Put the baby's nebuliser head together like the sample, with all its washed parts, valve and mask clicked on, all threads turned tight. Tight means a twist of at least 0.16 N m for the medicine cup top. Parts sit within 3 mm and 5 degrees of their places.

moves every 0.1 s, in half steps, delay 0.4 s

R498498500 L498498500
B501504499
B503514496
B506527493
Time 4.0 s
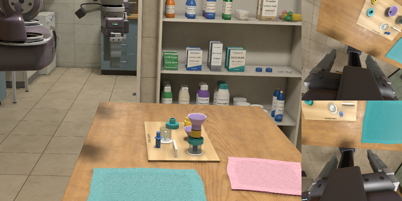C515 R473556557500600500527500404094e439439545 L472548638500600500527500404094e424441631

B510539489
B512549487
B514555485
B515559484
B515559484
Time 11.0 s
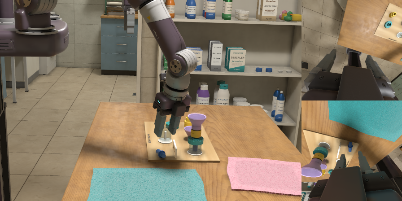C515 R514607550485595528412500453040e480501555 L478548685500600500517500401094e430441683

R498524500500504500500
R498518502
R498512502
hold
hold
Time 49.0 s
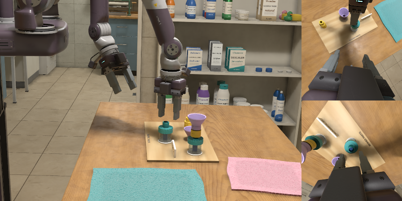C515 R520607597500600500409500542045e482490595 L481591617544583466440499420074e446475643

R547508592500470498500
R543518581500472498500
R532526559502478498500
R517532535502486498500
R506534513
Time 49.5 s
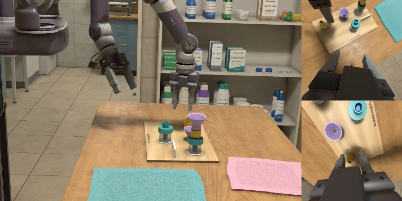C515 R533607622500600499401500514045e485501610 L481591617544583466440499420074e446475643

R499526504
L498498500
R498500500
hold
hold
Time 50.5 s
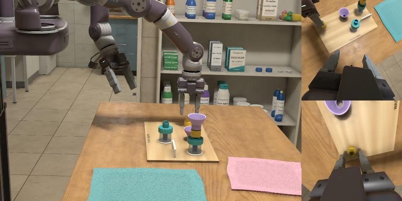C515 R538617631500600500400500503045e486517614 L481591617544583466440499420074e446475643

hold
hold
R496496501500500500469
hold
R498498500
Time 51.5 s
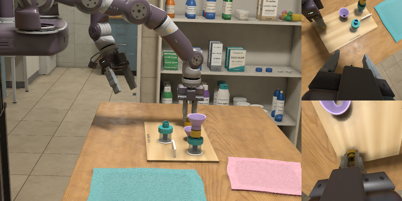C515 R538622630500600500400500503021e486521613 L481591617544583466440499420074e447475643

R487416480494500501500e493420495 Le502500502
R477418464494500501500
R465432448492500501500
R455452431492500501500
R451470420492500503500
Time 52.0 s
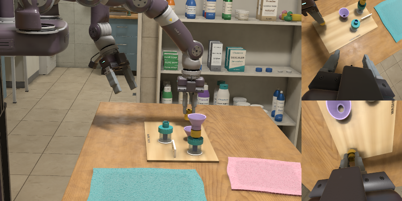C515 R537609628501600497400501503021e486507613 L481591617544583466439499420074e447475643

R448484414492500503500
R446494413492500501500
R447502416492500501500
R450506424492500501500
R464510444494500501500
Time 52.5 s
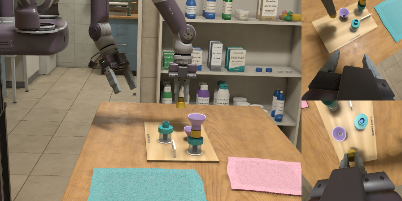C515 R526598609500600490400501503021e482487605 L481591617544583466440499420074e447475643

R479514467494500501500
R488518484
R496520497
R498512502
hold
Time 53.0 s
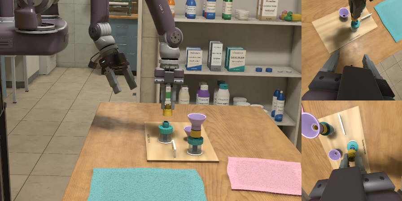C515 R516601592500599485400500503021e481484597 L481591617544583466440499420074e447475643

hold
hold
R498498502
R498500502
R498502500
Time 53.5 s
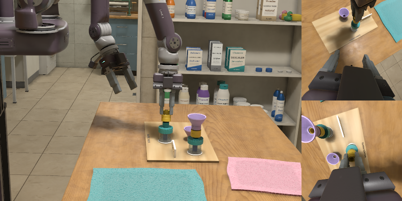C515 R516603591500599484400500503021e482486597 L481591617544583466440499420074e447475643

R498504498502500500500
R496502497
R496498497506506499500
R498498498513518496500
R498500498515534496500
R496500497515552496500
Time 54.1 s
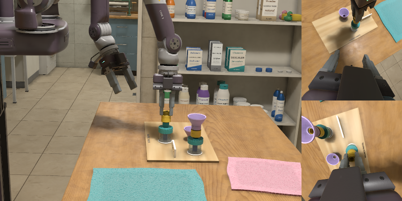C515 R516604590499599485400500503021e482487596 L481591617544583466440499420074e447475643

R498500500513562496500
R498502502508562497500
R498502502504548499500
R498502502502524498500
hold
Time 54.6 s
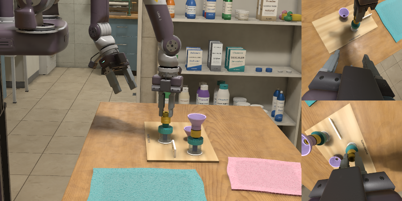C515 R515605589500600497406501534021e482486590 L481591617544583466440499420074e447475643

hold
R498506502
R496512501
R496518501
R498520502
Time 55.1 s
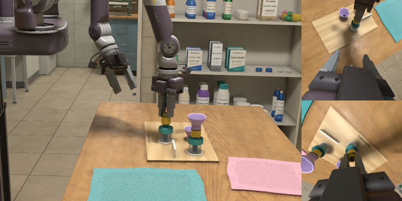C515 R516605590501600500419500559021e482486589 L481591617544583466440499420074e447475643

R496524501500498502500
R496528501
R496524501
R496524501
hold
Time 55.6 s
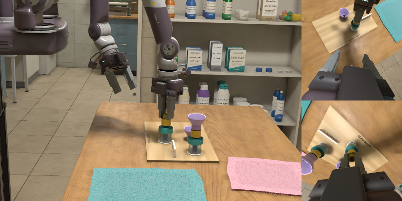C515 R516607590501600500419501559021e483489589 L481591617544583466440499420074e447475643

hold
R496514501
R496506501
R496496501
R496490501
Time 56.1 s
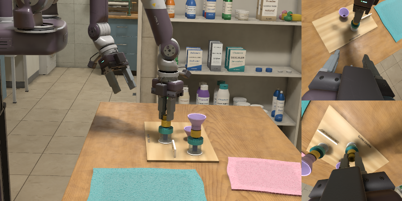C515 R516608590501600500419500559021e483489589 L481591617544583466440500420074e447475643

R496488501
hold
hold
hold
R498498502
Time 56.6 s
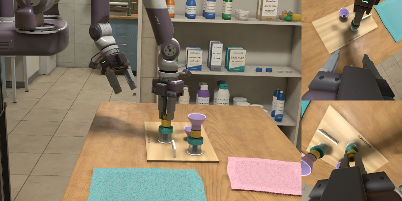C515 R516607590500600500419500559021e483487589 L482591617544583466440499420074e447475643

hold
R498504502
R498510502500500500515
R498508502
hold
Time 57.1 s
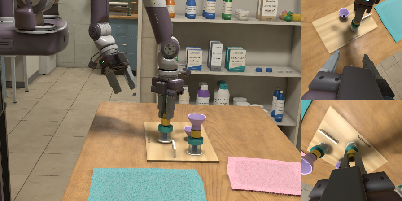C515 R515606590500600500419500558021e482487589 L481591617544583466440499420074e447475643

hold
R498496502
R498480502500494498500
R500466502500490500500
R509466505500484500500
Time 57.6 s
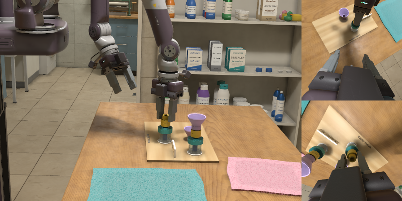C515 R516608590500600500419500558036e483489589 L481591617544583466440499420074e447475643

R523472509500480500540
R552482518498480500540
R575492525498480500540
R579506526500478500512
R571520524500478500500
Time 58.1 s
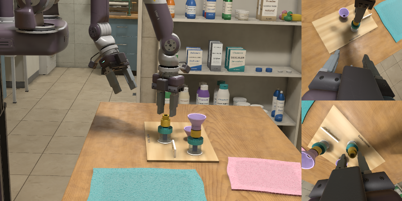C515 R517602590500600500414500551036e482484590 L481591617544583466440499420074e447475643

R550542517500482498500
R529556510500488498500
R513552506500494498500
R502540502
R498520502
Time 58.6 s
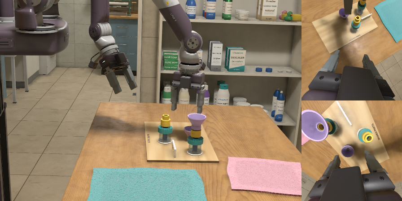C515 R536604596499600500405500532078e488499594 L481591617544583466440499420074e447475643

hold
R498498502
hold
R498500500
R496510497
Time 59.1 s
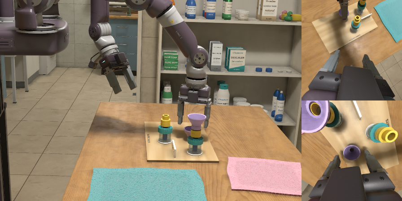C515 R539614597500600500404500529078e489509594 L481591617544583466440499420074e447475643

R494518497
R496520497
R496518499
hold
R498500502
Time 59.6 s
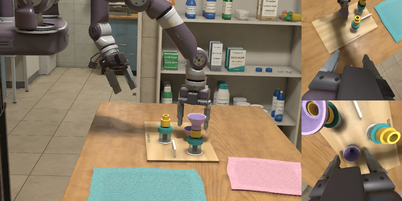C515 R539617596500600500404500529078e489511594 L481591617544583466440499420074e447475643

R498498502
R498498502500500500471
hold
hold
hold
R498494502
